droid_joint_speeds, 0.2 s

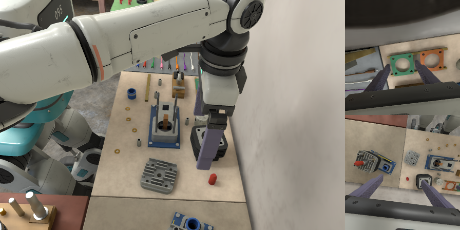R joints 129 42 -117 82 -63 95 -145, 500 -280 256, 0 0 -100, 0 100 0, 128. L joints 100 24 -121 65 -69 70 -144, 581 202 21, 0 0 -100, 1 -100 0, 84. Torso joints 278. Base. Camera 417 -621 644, 4 71 -70, 100 2 8

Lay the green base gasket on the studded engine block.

[0.00, 0.00, 0.00, 0.00, 0.00, 0.00, 0.00, 0.00, 0.00, 0.00, 0.00, 0.00, 0.00, 0.00, 0.02, 0.44, 0.000, 0.000, 0.000, 0.00]
